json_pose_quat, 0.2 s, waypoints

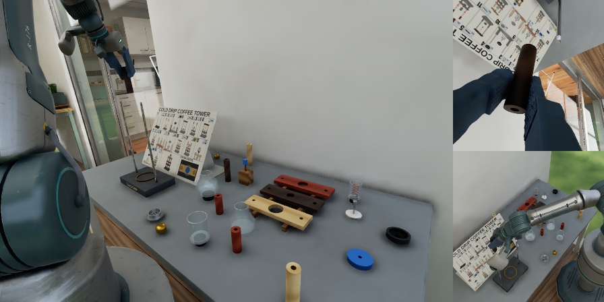R 548 474 427, 53 20 -82, -36 93 -2, 21. Base. Camera -23 -320 423, 79 51 -34, 52 -85 -7
{"arm": {"position": [0.548, 0.474, 0.427], "rotation": [0.294, -0.179, 0.938, 0.048], "gripper": 0.021}, "base": [0.000, 0.000, 0.000]}

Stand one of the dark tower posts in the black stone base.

{"arm": {"position": [0.536, 0.504, 0.424], "rotation": [0.295, -0.172, 0.938, 0.049], "gripper": 0.014}}
